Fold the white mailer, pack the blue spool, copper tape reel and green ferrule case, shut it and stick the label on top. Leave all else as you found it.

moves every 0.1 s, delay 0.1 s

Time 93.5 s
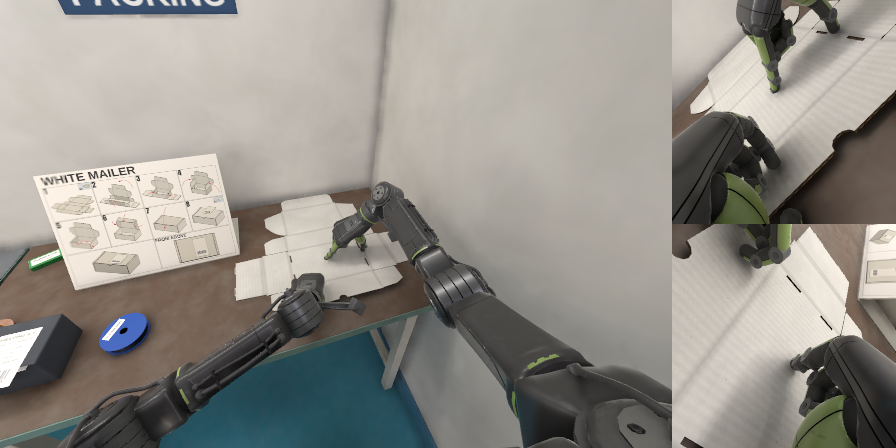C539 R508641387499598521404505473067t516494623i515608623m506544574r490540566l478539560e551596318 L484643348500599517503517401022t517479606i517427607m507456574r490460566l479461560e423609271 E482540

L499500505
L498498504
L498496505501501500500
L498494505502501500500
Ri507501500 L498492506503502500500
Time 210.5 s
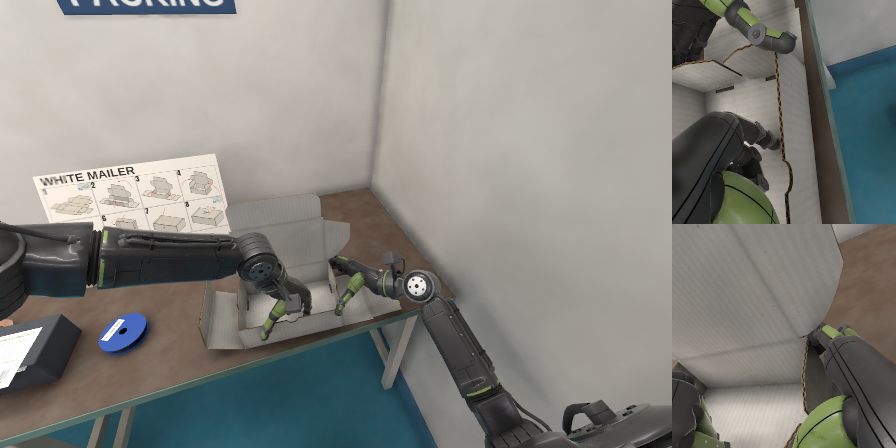C539 R493630347414545476477507597096t528463605i521628608m504630608r487631605l469626583e568629267 L469633328471592476431462439068t520509623i515397624m506457574r490460566l479461559e410545289 E482540

Rt483501501
Rt481501501i499498502
Rt479501501i499498502
Rt478501500
Rt476502500
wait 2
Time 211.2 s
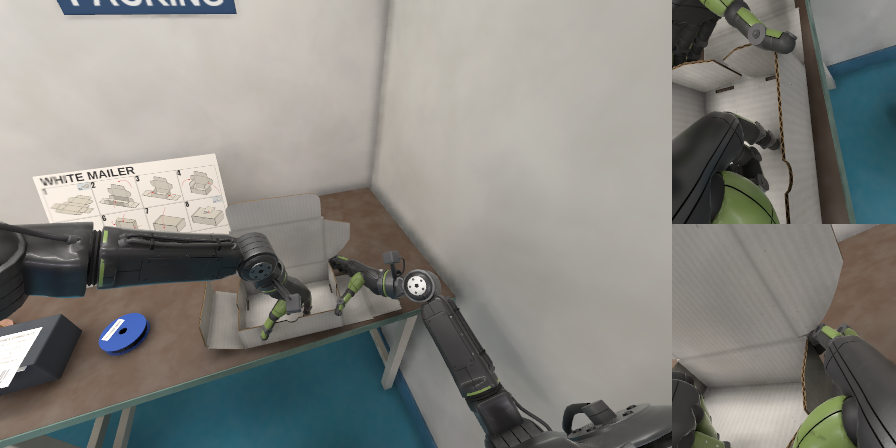C539 R493630347414545476477508597096t527463605i521630607m504630608r487631605l469626583e568629267 L469633328471592476431462439068t520509623i515397624m506457574r490460566l479461559e410545289 E482540

Rt478501500
Ri500497501
hold
Ri500497501
hold
Ri501498502
Rt479502501
Ri500499502
hold
R497510494505500501500t479501501
hold
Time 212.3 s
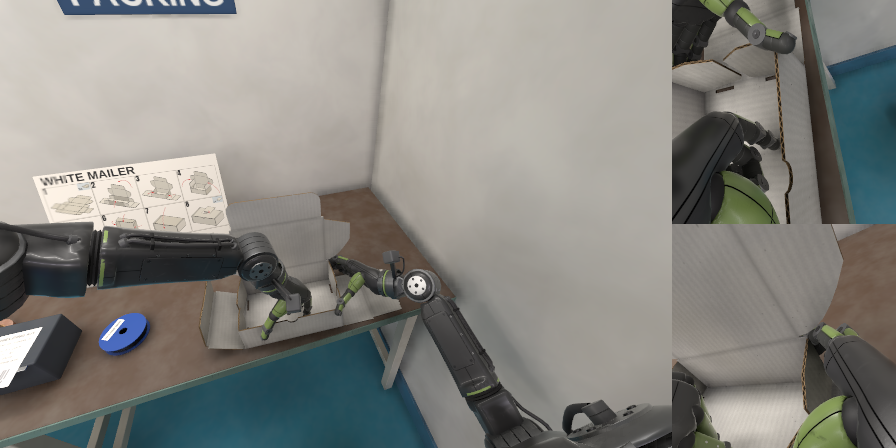C539 R493630347414545476478508597096t527463606i521631607m504630608r487631605l469626583e568629268 L469633328470592476431462439068t520509623i515397624m506457574r490460566l479461559e410545289 E482540

hold
R496510494t478501500i500497501
hold
Rt479501500
hold
Rt481501500 Li503512503
hold
Rt482500500
Rt482500500
Rt482500500
Rt483500499
Rt484500499i499498502
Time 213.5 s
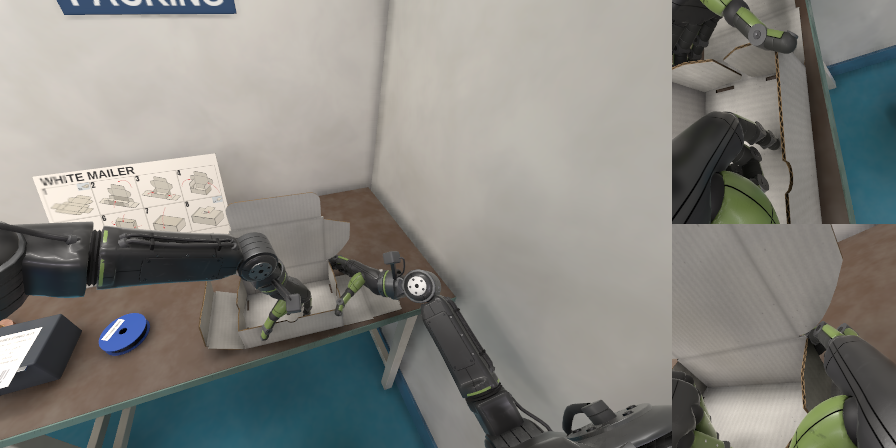C539 R493630347414545476477508597096t528462605i521629607m504630608r487631605l469626583e568629267 L469633328470592476431462439068t520509623i515397624m506457574r490460566l479461559e410545289 E482540

hold
Rt485499499i499498502
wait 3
Rt485498499
hold
Rt485498498
hold
Rt485498498
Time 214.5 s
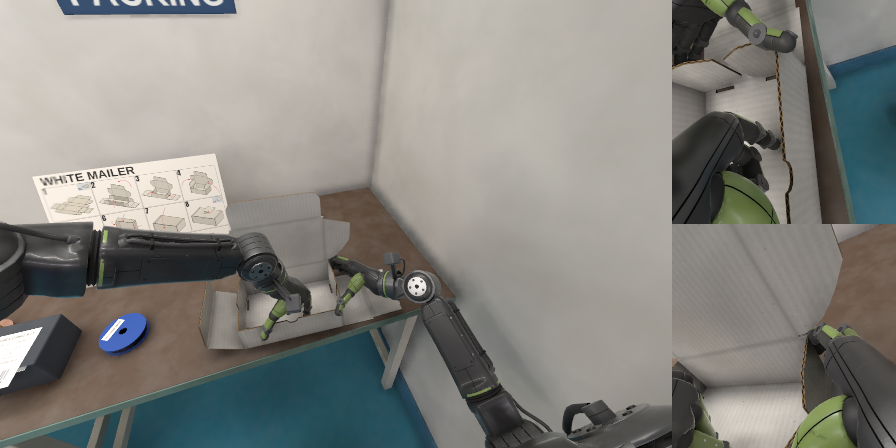C539 R493631347414545477477507597096t530462604i521630607m504630608r487631605l469626583e568629267 L469633328471592476431462439068t520509623i515397624m506457574r490460566l479461559e410545289 E482540

Li502512503
hold
Rt485498498
Ri499497502
hold
hold
hold
Ri500497502
hold
Rt485497498
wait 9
Rt484497498
hold
Rt484497498i500498502
Rt483498498
Rt484497498
